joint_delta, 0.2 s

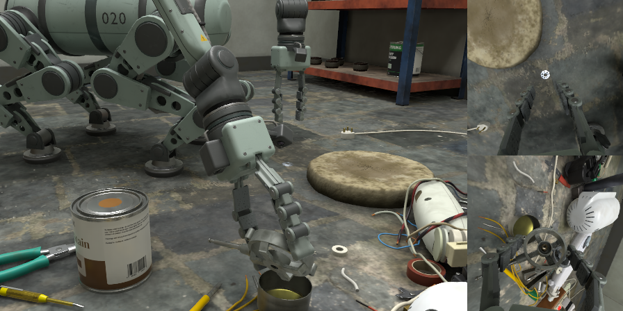R joints 31 40 -83 29 16 -12 19, 527 -599 93, 47 -37 -80, 53 -61 59, 90. L joints 38 14 -85 68 43 -63 10, 448 3 132, 3 -4 -100, -80 -60 0, 46. Torso joints 43. Camera 594 -1053 361, -25 92 -31, 96 26 1

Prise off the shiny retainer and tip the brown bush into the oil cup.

R517482443469506512439491
